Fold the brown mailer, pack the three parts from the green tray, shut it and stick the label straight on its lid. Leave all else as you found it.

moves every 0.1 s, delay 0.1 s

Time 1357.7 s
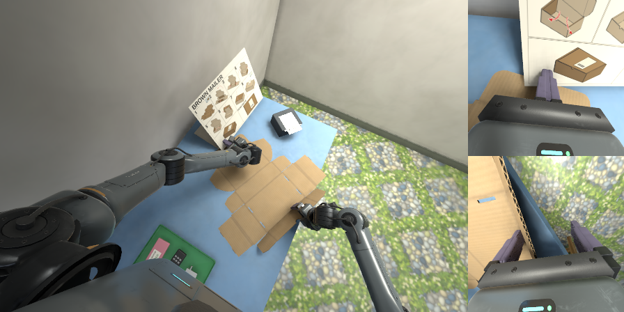C568 R577719262496600507562508422094e594630186 L487711354440556557569499573000e448632294

hold
hold
hold
R514514478
hold
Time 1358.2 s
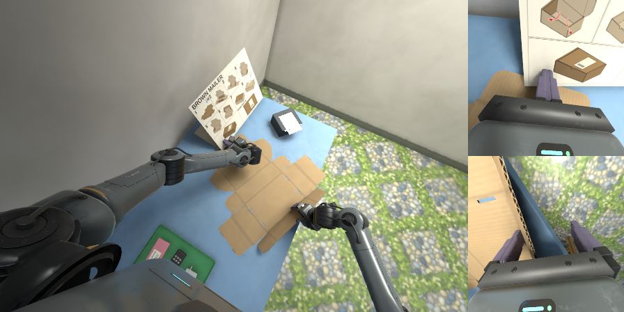C568 R577719262496600507562508422094e594630186 L487711354440556557569499573000e448632294

L477509509
hold
hold
hold
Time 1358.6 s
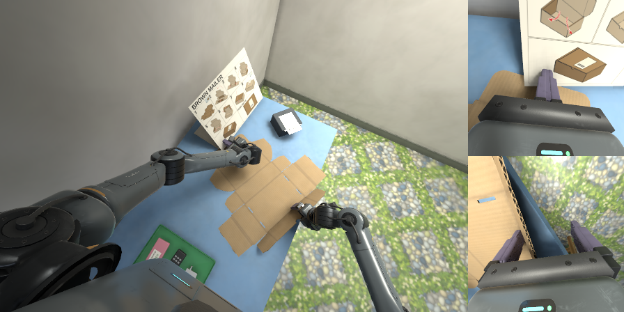C568 R577719262495600507562508422094e594630186 L487711354440556557569499573000e448632294

hold
hold
hold
hold
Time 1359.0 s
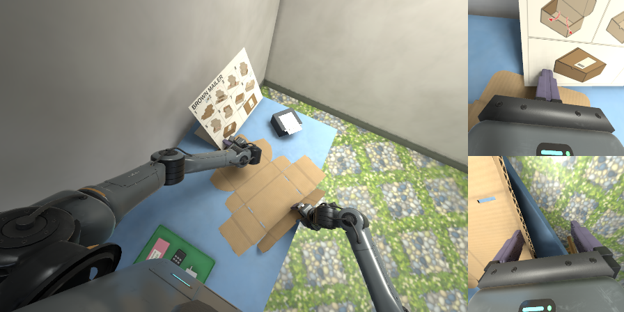C568 R577719262495600507563508422094e594630186 L487711354440556557569499573000e448632294

hold
L477509509
hold
hold
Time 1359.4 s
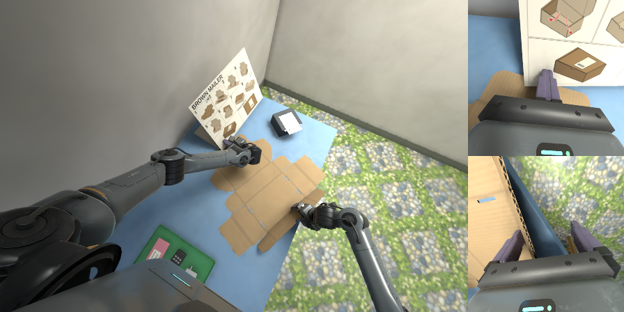C568 R577719262495600507563508422094e594630186 L487711354440556557569499573000e448632294

hold
hold
hold
hold
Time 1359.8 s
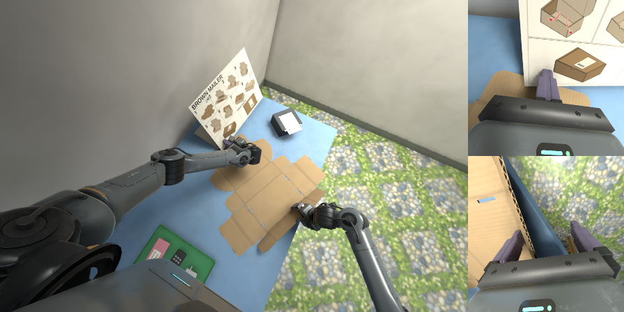C568 R577719262495600507562508422094e594630186 L487711354440556557569499573000e448632294

hold
hold
hold
hold
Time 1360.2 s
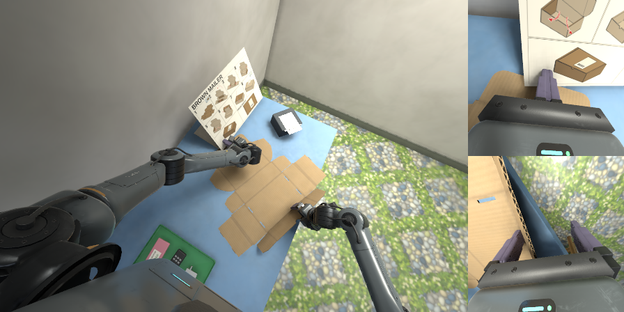C568 R577719262495600507562508422094e594630186 L487711354440556557569499573000e448632294

hold
hold
L477509509
hold
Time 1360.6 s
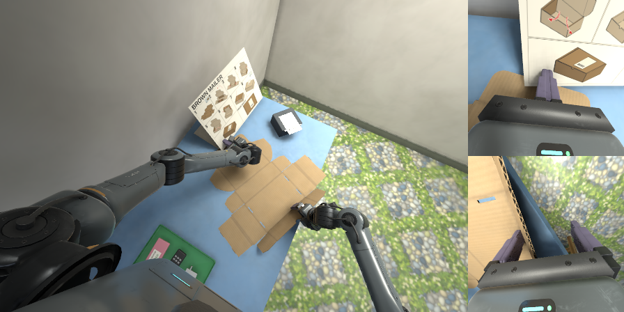C568 R577719262495600507563508422094e594630186 L487711354440556557569499573000e448632294

hold
hold
hold
hold
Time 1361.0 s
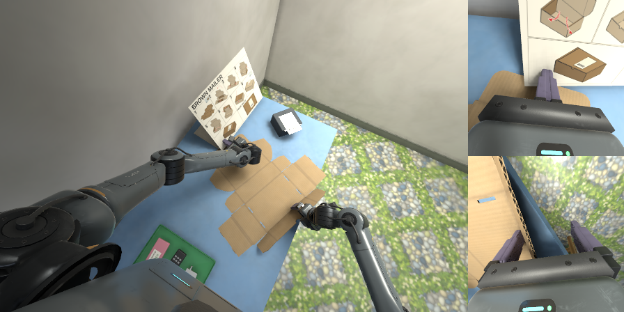C568 R577719262495600507562508422094e594630186 L487711354440556557569499573000e448632294

hold
hold
hold
hold
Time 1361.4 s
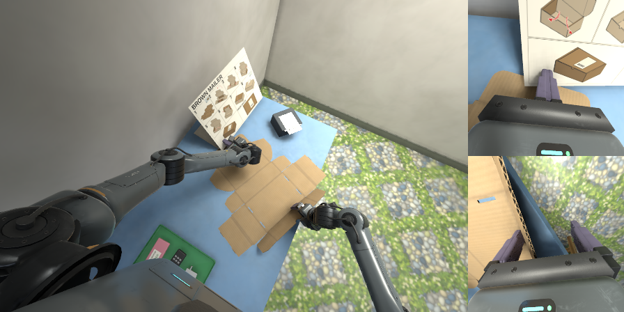C568 R577719262495600507562508422094e594630186 L487711354440556557569499573000e448632294

hold
hold
hold
hold
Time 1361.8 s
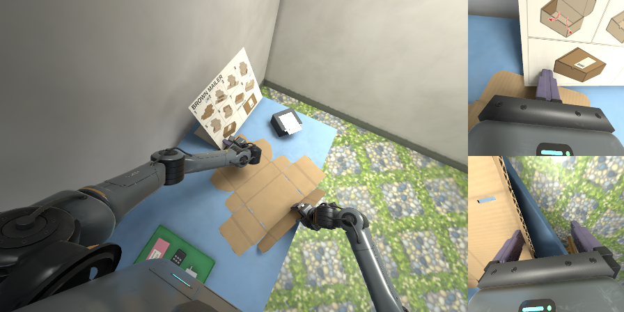C568 R577719262495600507562508422094e594630186 L487711355440556557569499573000e448632294

hold
hold
hold
hold
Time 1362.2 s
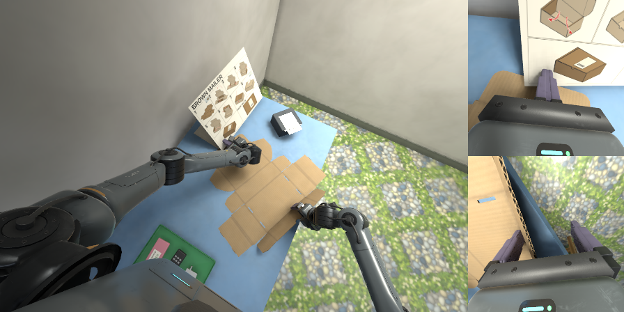C568 R577719262495600507563508422094e594630186 L487711355440556557569499573000e448632294

hold
hold
hold
hold
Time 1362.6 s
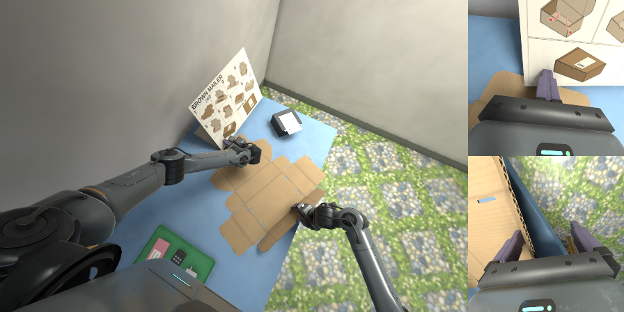C568 R577719262495600507562508422094e594630186 L487711355440556557569499573000e448632294

hold
hold
hold
hold
hold
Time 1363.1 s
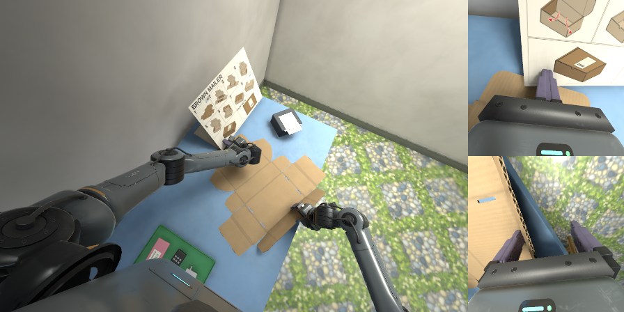C568 R577719262495600507563508422094e594630186 L487711355440556557569499573000e448632294

hold
hold
hold
hold
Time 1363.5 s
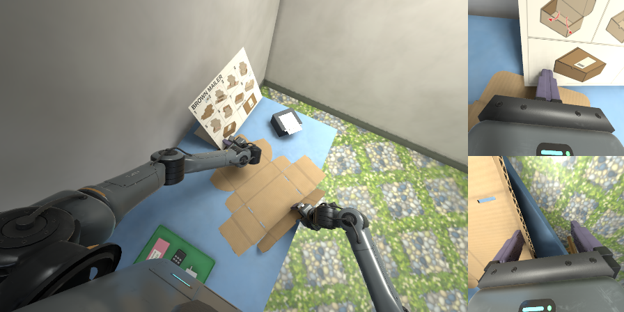C568 R577719262495600507563508422094e594630186 L487711355440556557569499573000e448632294

hold
hold
hold
hold
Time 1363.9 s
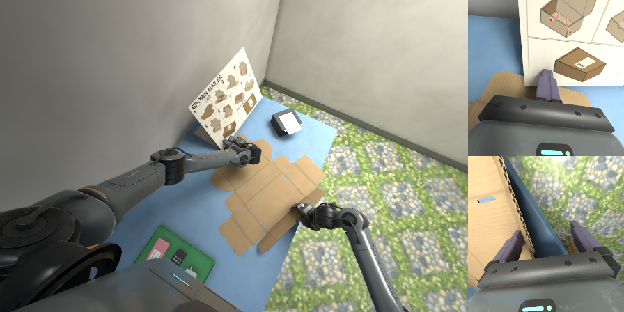C568 R577719262495600507563508422094e594630186 L487711355440556557569499573000e448632294

hold
hold
hold
hold
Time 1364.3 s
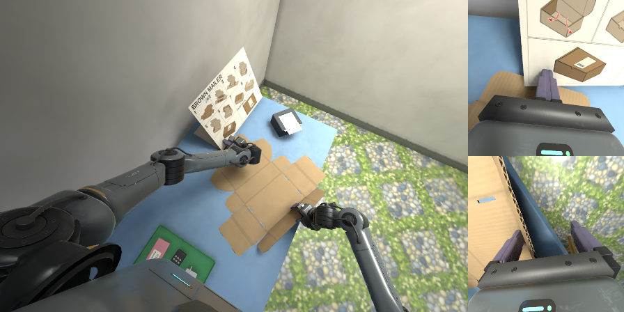C568 R577719262495600507562508422094e594630186 L487711355440556557569499573000e448632294

hold
hold
hold
hold
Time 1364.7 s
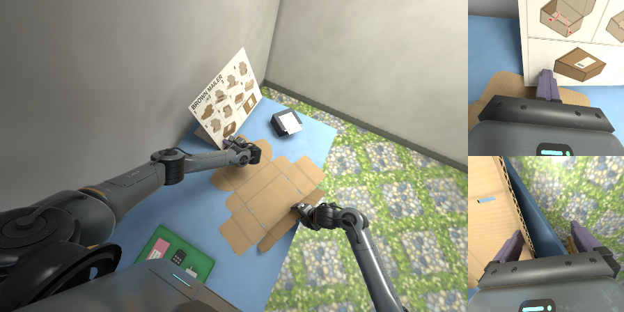C568 R577719262495600507563508422094e594630186 L487711355440556557569499573000e448632294

hold
hold
hold
hold
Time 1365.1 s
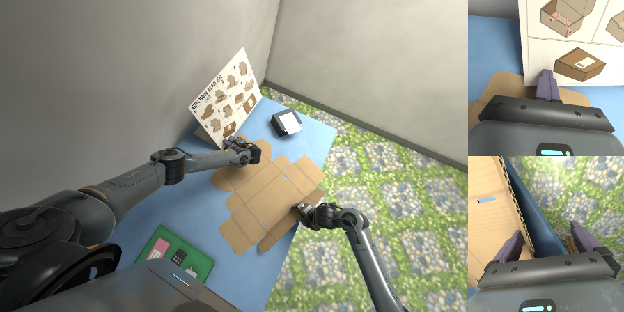C568 R577719262495600507562508422094e594630186 L487711355440556557569499573000e448632294

hold
hold
hold
hold
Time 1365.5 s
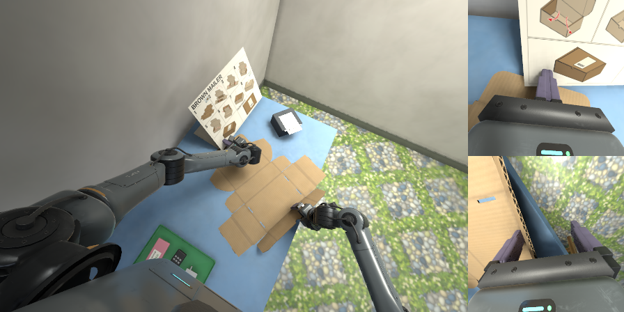C568 R577719262495600507562508422094e594630186 L487711355440556557569499573000e448632294

hold
hold
hold
hold
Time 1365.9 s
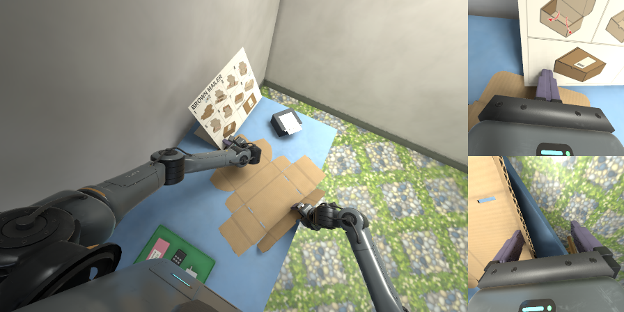C568 R577719262495600507563508422094e594630186 L487711355440556557569499573000e448632294

hold
hold
hold
hold
hold
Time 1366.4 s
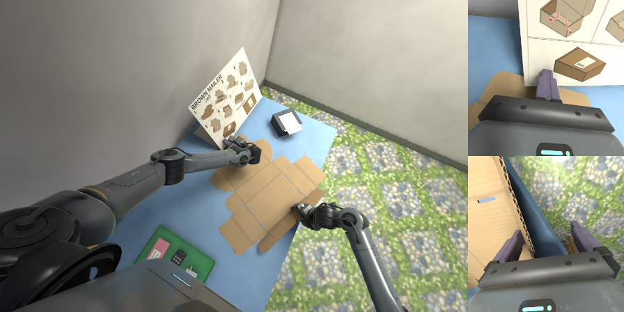C568 R577719262495600507562508422094e594630186 L487711355440556557569499573000e448632294

L477509508
hold
hold
L477509509
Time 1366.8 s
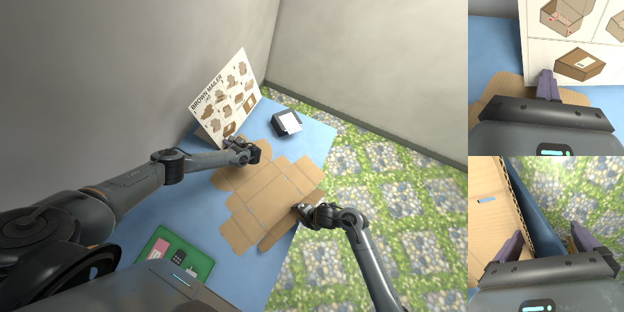C568 R577719262495600507563508422094e594630186 L487711355441556557569499573000e448632294

hold
hold
hold
hold
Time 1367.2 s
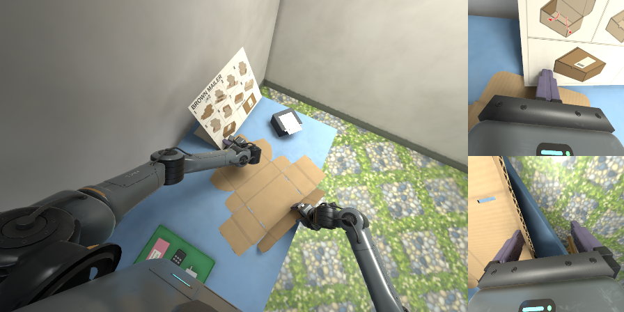C568 R577719262495600507562508422094e594630186 L487711355440556557569499573000e448632294

hold
hold
hold
hold
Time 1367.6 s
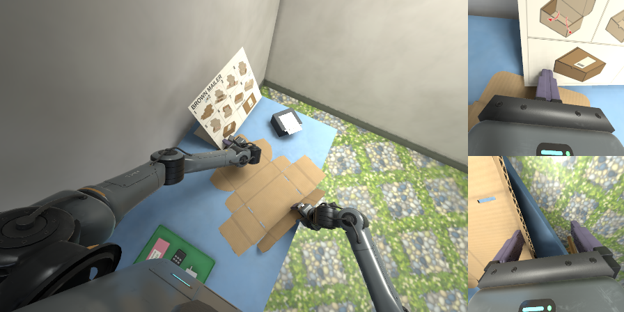C568 R577719262495600507562508422094e594630186 L487711355440556557569499573000e448632294

hold
hold
hold
hold
L477509509
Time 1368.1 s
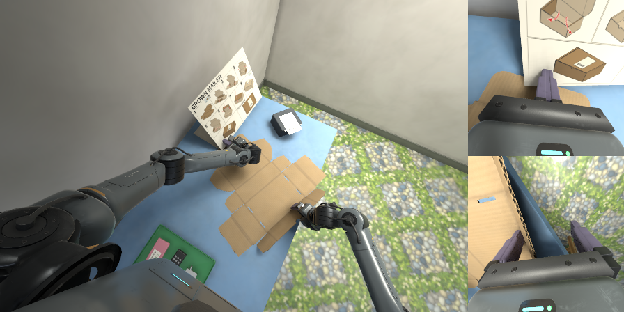C568 R577719262495600507562508422094e594630186 L487711355440557557568499573000e448632294

hold
hold
hold
hold
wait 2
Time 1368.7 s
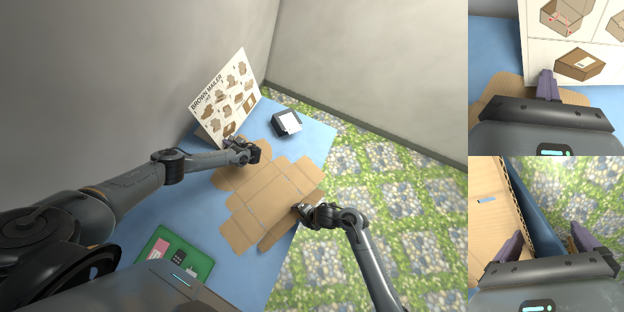C568 R577719262495600507562508422094e594630186 L487711355440557557569499573000e448632294

hold
hold
hold
hold
hold
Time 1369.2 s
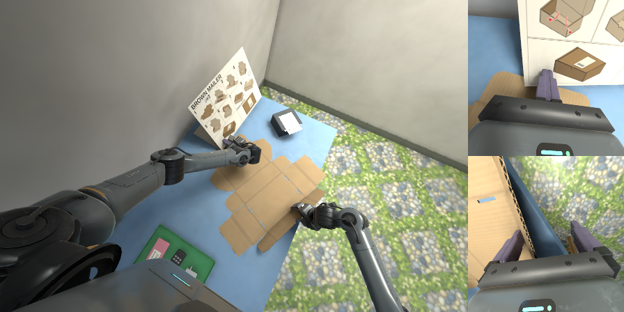C568 R577719262495600507563508422094e594630186 L487711355440557557569499573000e448632294

hold
hold
hold
hold
hold
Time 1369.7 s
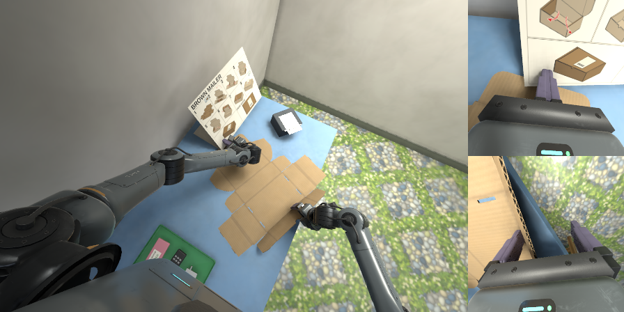C568 R577719262495600507562508422094e594630186 L487711355440557557569499573000e448632294

hold
hold
hold
hold
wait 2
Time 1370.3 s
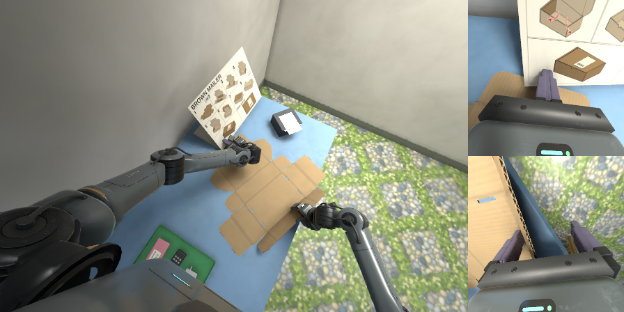C568 R577719262495600507562508422094e594630186 L487711355440556557569499573000e448632294

hold
hold
hold
hold
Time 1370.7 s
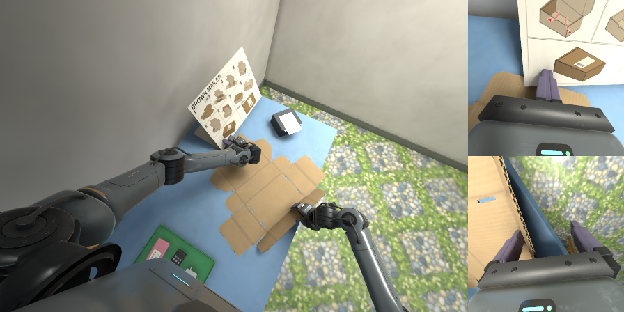C568 R577719262495600507562508422094e594630186 L487711355440556557569499573000e448632294

hold
hold
hold
hold
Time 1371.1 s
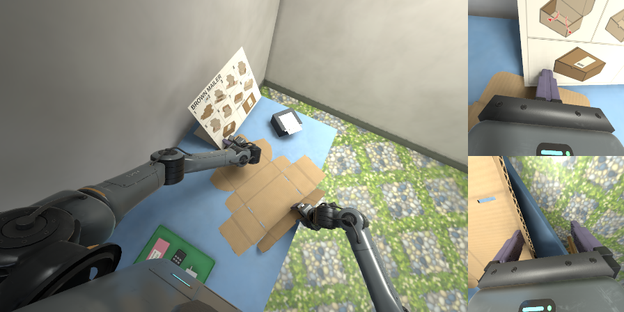C568 R577719262495600507562508422094e594630186 L486711355440556557569499573000e448632294

hold
hold
hold
hold
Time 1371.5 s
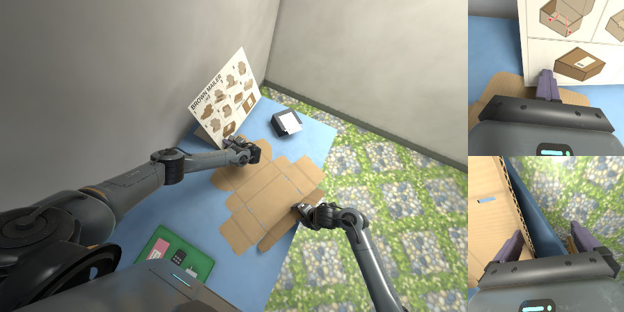C568 R577719262495600507562508422094e594630186 L486711355440556557569499573000e448632294

hold
hold
hold
hold
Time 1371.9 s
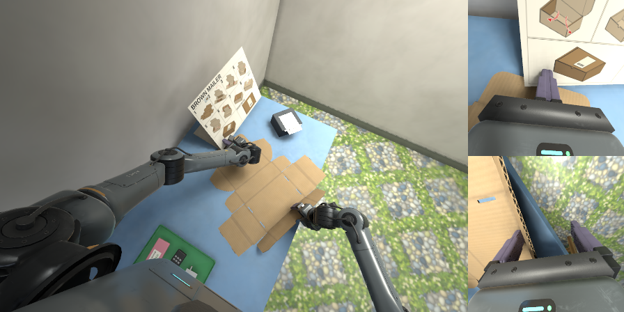C568 R577719262495600507562508422094e594630186 L486711355440556557569499573000e448632294

hold
hold
hold
hold
hold
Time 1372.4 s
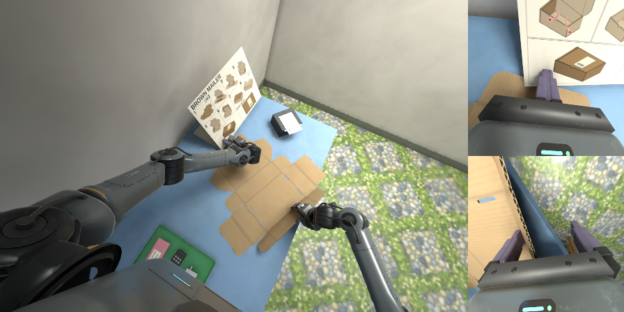C568 R577719262495600507562508422094e594630186 L486711355440556557569499573000e448632294

hold
hold
hold
hold
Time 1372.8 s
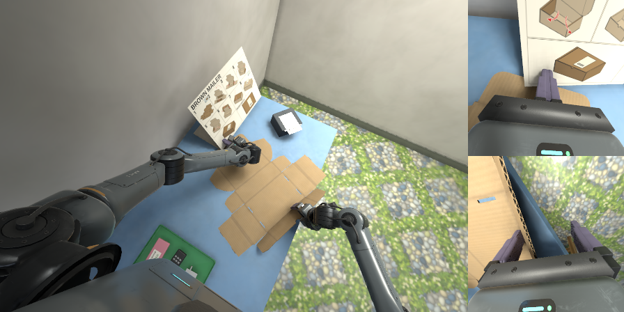C568 R577719262495600507562508422094e594630186 L486711355440556557569499573000e448632294

hold
hold
hold
hold
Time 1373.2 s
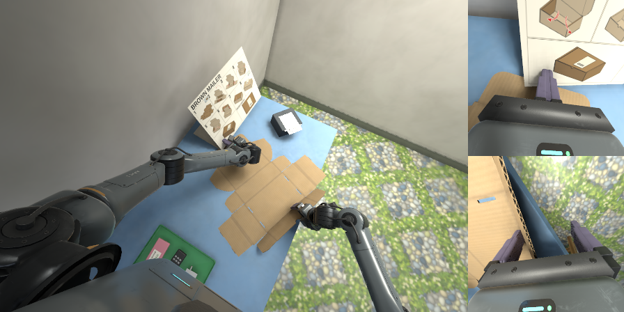C568 R577719262495600507562508422094e594630186 L486711355440556557569499573000e448632294

hold
hold
hold
hold
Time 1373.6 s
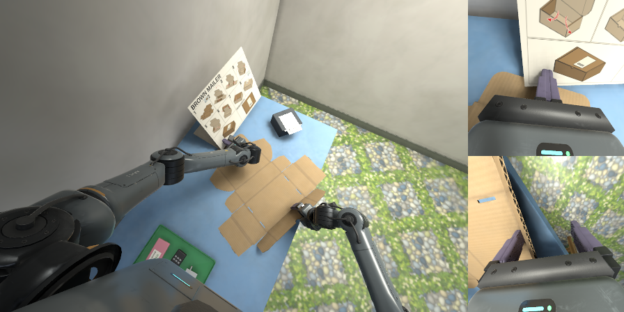C568 R577719262495600507562508422094e594630186 L486711355440556557569499573000e448632294

hold
hold
hold
hold
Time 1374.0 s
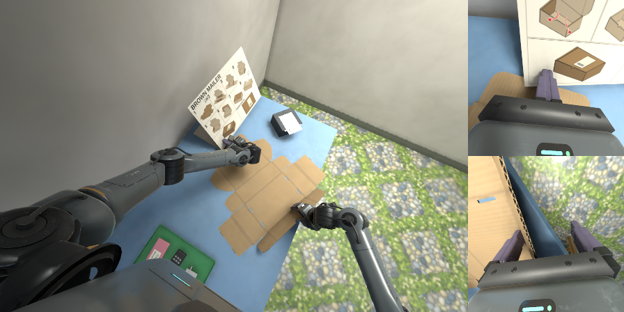C568 R577719262495600507562508422094e594630186 L486711355440556557569499573000e448632294

hold
hold
hold
hold
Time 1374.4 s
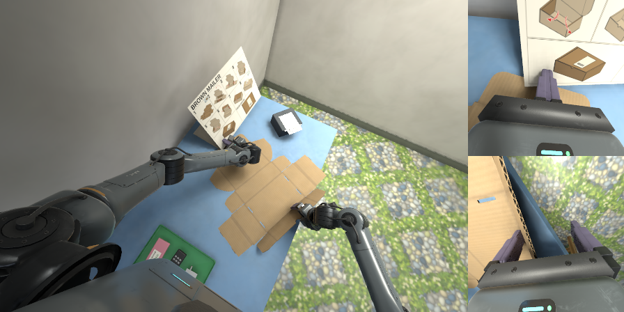C568 R577719262495600507562508422094e594630186 L486711355440556557569499573000e448632294

L477509508
hold
hold
hold
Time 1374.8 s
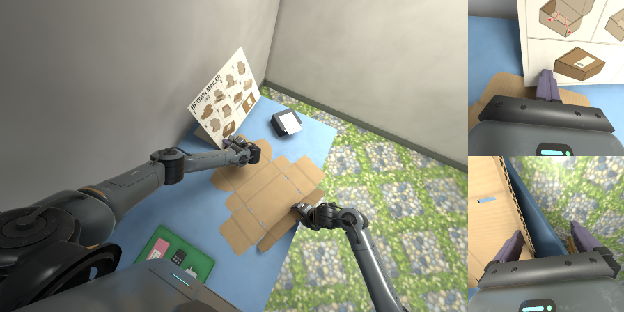C568 R577719262495600507562508422094e594630186 L486711355441557557569499573000e448632294

hold
hold
L477509509
hold
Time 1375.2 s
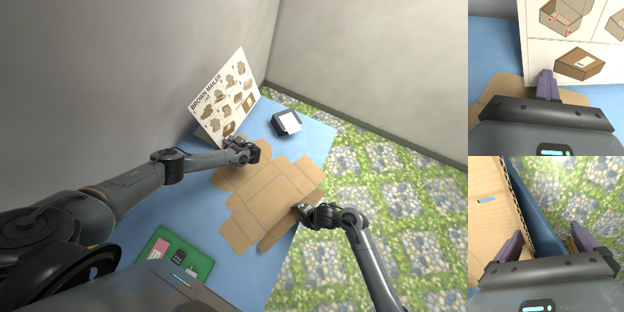C568 R577719262495600507562508422094e594630186 L486711355441557557569499573000e448632294

hold
hold
hold
hold
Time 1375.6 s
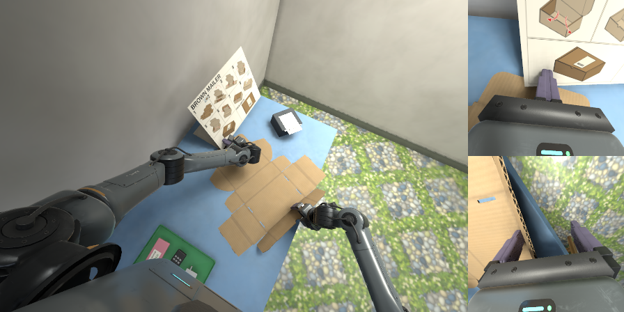C568 R577719262495600507562508422094e594630186 L486711355441557557569499573000e448632294

hold
hold
hold
hold
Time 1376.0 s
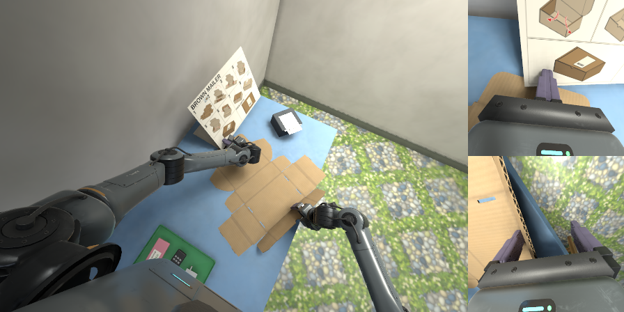C568 R577719262495600507562508422094e594630186 L486711355441557557569499573000e448632294

hold
hold
hold
hold
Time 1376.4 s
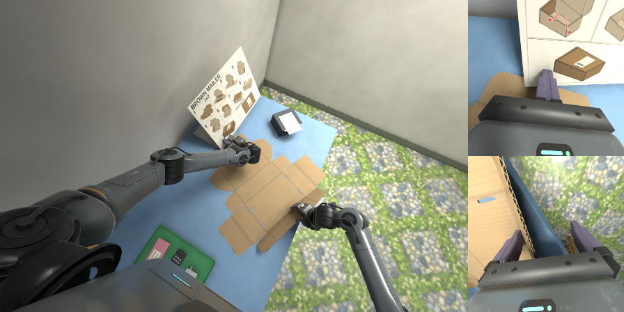C568 R577719262495600507562508422094e593630186 L486711355441557557569499573000e448632294

hold
hold
hold
hold
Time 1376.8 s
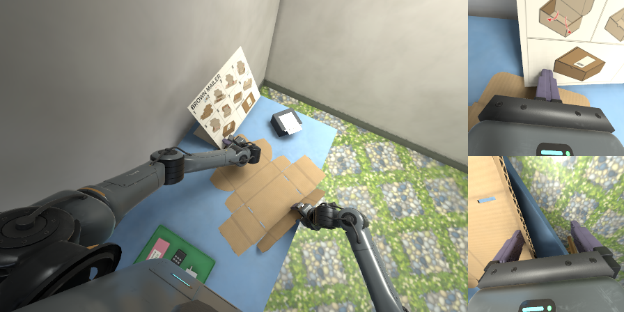C568 R577719262495600507562508422094e594630186 L486711355441557557569499573000e448632294

hold
hold
hold
hold
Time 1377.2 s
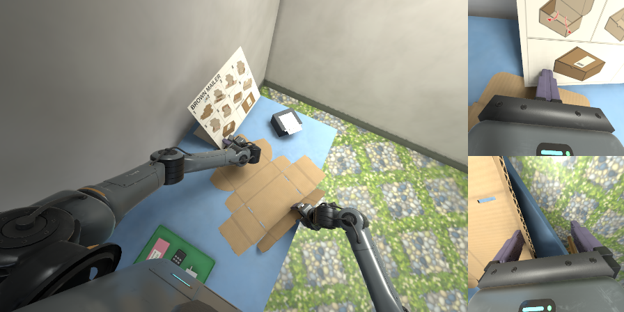C568 R577719262495600507562508422094e594630186 L486711355441557557569499573000e448632294

hold
hold
hold
hold
